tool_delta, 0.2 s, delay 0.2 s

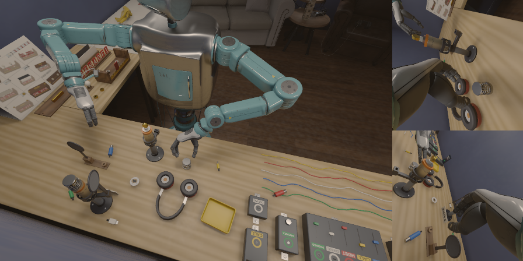R -414 580 480, -7 97 -24, 54 -17 -82, 27, tips 15 26 124, 21 68 125, 4 68 125. L -42 712 400, -5 90 -42, 99 0 -12, 56, tips 15 -12 125, 21 -82 126, 4 -83 125. Base. Camera 823, 0 80 60, 100 0 0

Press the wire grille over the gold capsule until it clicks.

R447456514494483470501t500500500i500500500m500500500 L500500500500500500501t500500500i500500500m500500500 B500500500
